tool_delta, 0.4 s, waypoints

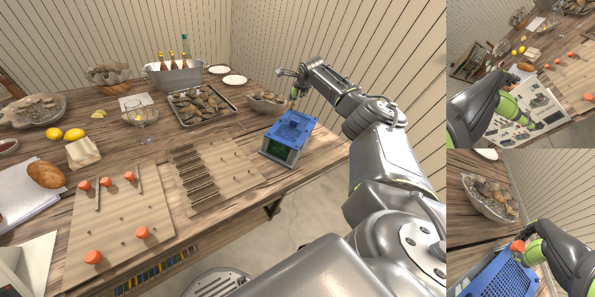R 335 394 698, 5 100 -1, 30 -1 95, 23, tips 18 25 124, 25 63 125, 8 63 125, -10 43 56, -22 42 51. L -514 221 47, 0 100 1, 42 1 -91, 96, tips 15 12 123, 21 -106 124, 4 -106 125, -13 -107 122, -28 -104 102. Base. Camera 545, 0 71 71, 100 0 0

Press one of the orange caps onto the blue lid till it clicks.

R501499508500500500485t503534487i497485495m498482492r500499500l500500500 L499501500500500500500 B500500500
